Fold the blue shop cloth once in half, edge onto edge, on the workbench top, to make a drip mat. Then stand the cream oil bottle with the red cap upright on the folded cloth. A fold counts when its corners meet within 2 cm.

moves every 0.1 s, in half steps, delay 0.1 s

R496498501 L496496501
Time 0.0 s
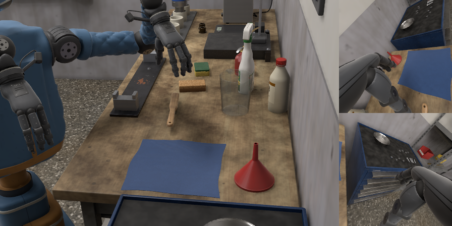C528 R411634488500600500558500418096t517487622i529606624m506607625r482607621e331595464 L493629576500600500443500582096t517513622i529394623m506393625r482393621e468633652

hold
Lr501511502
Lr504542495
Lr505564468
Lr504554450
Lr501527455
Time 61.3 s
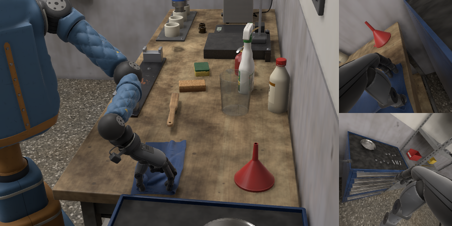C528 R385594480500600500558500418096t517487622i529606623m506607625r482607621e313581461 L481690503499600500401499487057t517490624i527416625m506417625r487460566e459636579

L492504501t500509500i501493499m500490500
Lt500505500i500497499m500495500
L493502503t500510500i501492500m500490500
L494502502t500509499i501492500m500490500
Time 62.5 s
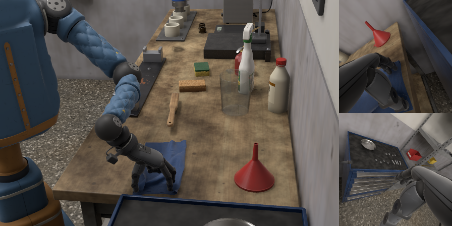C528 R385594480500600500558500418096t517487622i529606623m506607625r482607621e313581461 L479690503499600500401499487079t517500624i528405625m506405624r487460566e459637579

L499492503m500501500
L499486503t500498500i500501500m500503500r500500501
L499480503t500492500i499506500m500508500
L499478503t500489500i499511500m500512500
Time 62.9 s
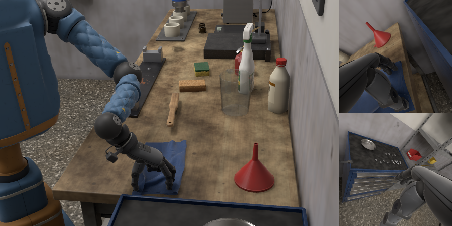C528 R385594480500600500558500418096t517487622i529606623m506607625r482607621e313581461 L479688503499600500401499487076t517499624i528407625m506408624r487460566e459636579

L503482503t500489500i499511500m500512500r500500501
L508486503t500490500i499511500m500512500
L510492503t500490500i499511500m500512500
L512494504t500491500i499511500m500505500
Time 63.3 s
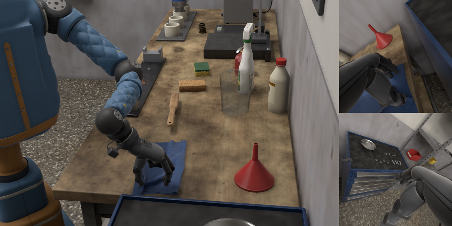C528 R385594480500600500558500418096t517487622i529606623m506607625r482607621e313581461 L480685503499600500401499487049t517486624i527420625m506422625r487460567e460635579

L512496504t500492500i499506500m500505500
L512496504t500497500i500504500m500503500
L510496505t500497500
L510496503t500493499i500505499m500504499r500500499
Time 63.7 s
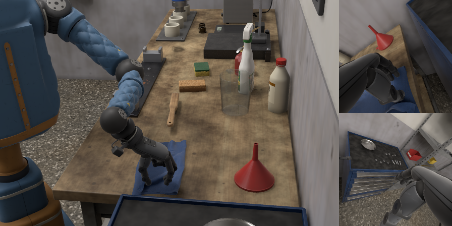C528 R385594480500600500558500418096t517487622i529606624m506607625r482607621e313581461 L483685504499600500401499487033t517479624i526429625m506429625r487460567e461635580

L505496502t501480495i499511497m500509497r500500497
Lt500499500i500499500m500499500r500501500
Lt500505501i500496501m500497501r500500501
hold
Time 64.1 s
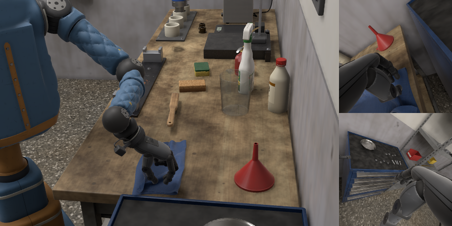C528 R385594480500600500558500418096t517487622i529606624m506607625r482607621e313581461 L484685504499600500401499487018t517468622i525434624m506433623r487460565e461634580

L499498503t500506501i500497501m500497501
L504498505t500509500i501493500m500493500
L507496508t500512500i501489500m500489500
L507496508m500490500
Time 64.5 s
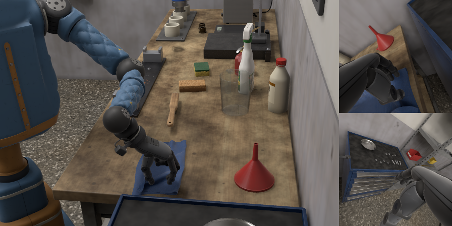C528 R385594480500600500558500418096t517487622i529606623m506607625r482607621e313581461 L485685504499600500401499487037t517480624i526427625m506426625r487460567e461634580

L507498508
L507500506
L504502505
L499506503
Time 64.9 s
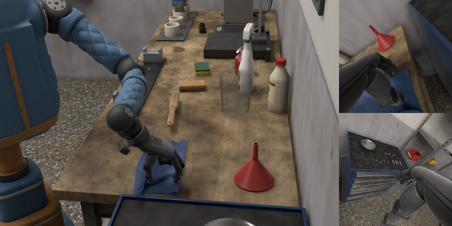C528 R385594480500600500558500418096t517487622i529606623m506607625r482607621e313581461 L487685506499600500401499487053t517488624i527419625m506419625r487460567e462634582

L499506503
L498506501
L498506501
L496506501
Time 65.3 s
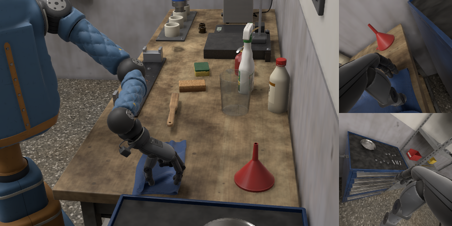C528 R385594480500600500558500418096t517487622i529606624m506607625r482607621e313581461 L487687506499600500401499487053t517488624i527419625m506418625r487460567e462635582

L499506503
hold
hold
hold
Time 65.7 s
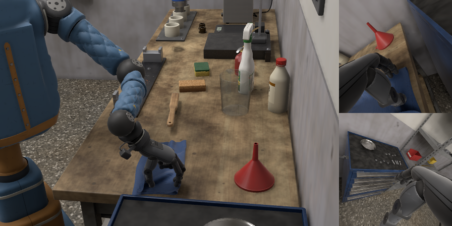C528 R385594480500600500558500418096t517487622i529606624m506607625r482607621e313581461 L487689506499600500401499487053t517488624i527419625m506418625r487460567e461635582

hold
L496498501
L492500501
L487502501
L489502500
Lt500502500i500498500m500498500
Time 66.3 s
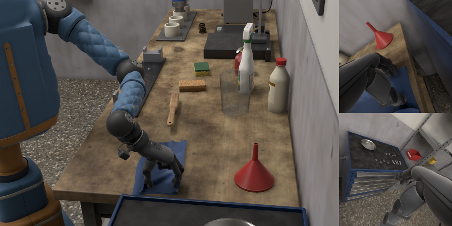C528 R385594480500600500558500418096t517487622i529606624m506607625r482607621e313581461 L486689506499600500401499487053t517488624i527419625m506418625r487460567e461636582

L496498501
L494500502
L493504503t500503500i500497500m500497500
L492504501
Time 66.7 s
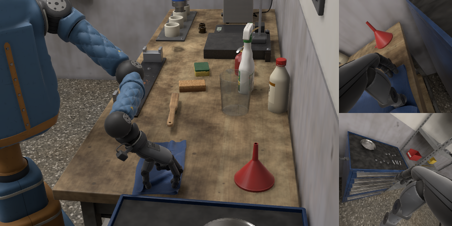C528 R385594480500600500558500418096t517487622i529606623m506607625r482607621e313581461 L485690505499600500401499487056t517489624i527417625m506417625r487460567e461636581

L492506501501500502500t500505500i501494500m500495500
L492506501t500503500i500496500
L492506501t500506500i501492499m500493500
L492504501t500503500i501495499m500495500
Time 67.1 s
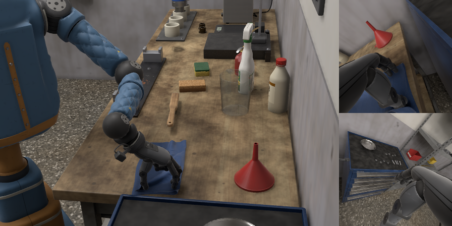C528 R385594480500600500558500418096t517487622i529606623m506607625r482607621e313581461 L484690505499600500401499487064t517493624i527413625m506412624r487460567e460637581

L492504501t500508500i501491499m500491500
L493504503t500505500i501494500m500494501
L493504503t500510499i501491499m500490500
L493504503i500498500
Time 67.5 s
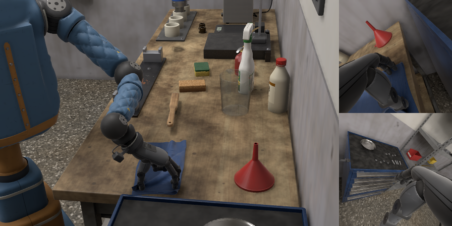C528 R385594480500600500558500418096t517487622i529606623m506607625r482607621e313581461 L482690505499600501401499487077t517499624i528404624m506407624r487460567e460637581

L493504503t500507499i500498500m500489500
L493504503t500502500i500501501m500491500
hold
Lm500496501
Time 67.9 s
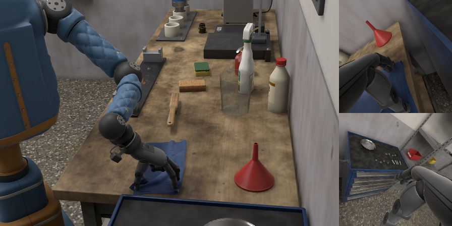C528 R385594480500600500558500418096t517487622i529606624m506607625r482607621e313581461 L481690505499600501401499487091t517507623i528401624m506398624r487460567e459637581

Lm500498501
Lm500500501
Lm500501500
Lm500502501
L499496503500500500500m500503501
L499492503m500503501
L499488503499500503500m500503500
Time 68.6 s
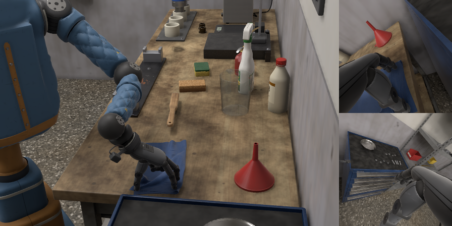C528 R385594480500600500558500418096t517487622i529606623m506607625r482607621e313581461 L481690505500600501401500487090t517506623i528401625m506397625r487460567e459637581

L497482503m500502500
L495482504
L493488505m500501500
L492492507
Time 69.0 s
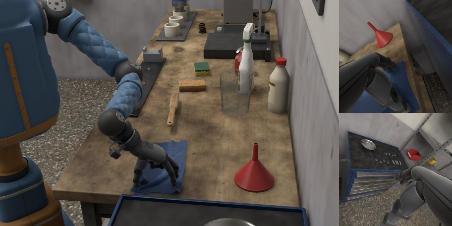C528 R385594480500600500558500418096t517487622i529606623m506607625r482607621e313581461 L480687505499600500401499487089t517506623i528401625m506400625r487460567e460637581

L494496507
hold
hold
L496496500499500498500
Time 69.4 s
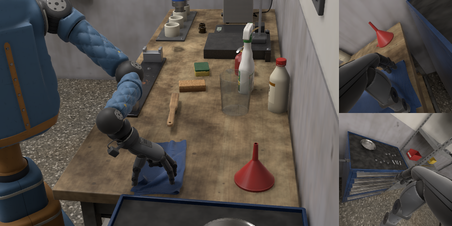C528 R385594480500600500558500418096t517487622i529606623m506607625r482607621e313581461 L480687506499600500401499487089t517506623i528401625m506401625r487460567e460637582

L493496498500500494500
L488496496500500489500
L488496496501500487500
L490496497500500489500
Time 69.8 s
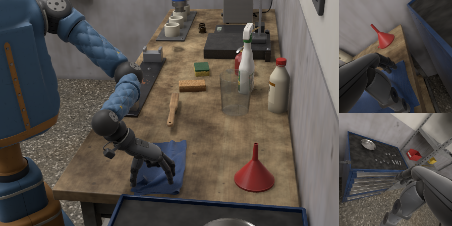C528 R385594480500600500558500418096t517487622i529606624m506607625r482607621e313581461 L478687505504600501401504487089t517506623i528401625m506401625r487460567e459637581

L493498498502500493500
L496502500
L497504499499500498500
hold
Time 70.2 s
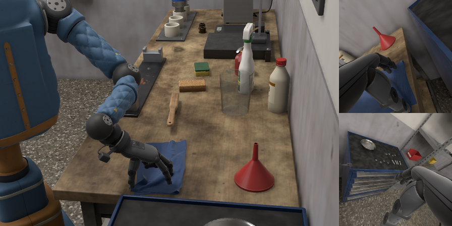C528 R385594480500600500558500418096t517487622i529606624m506607625r482607621e313581461 L477687505509600501401509487089t517506623i528401625m506401625r487460567e458638579

hold
hold
L499500503
L499504503
hold
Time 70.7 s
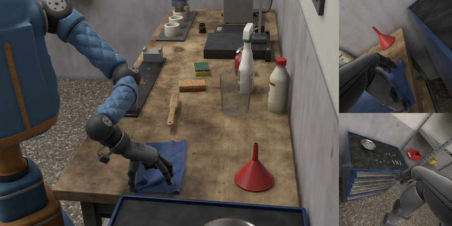C528 R385594480500600500558500418096t517487622i529606623m506607625r482607621e313581461 L477688505509600501401509487089t517506623i528401625m506401625r487460567e458638579

hold
L498498501
hold
L498500501
L499500498
L500500496
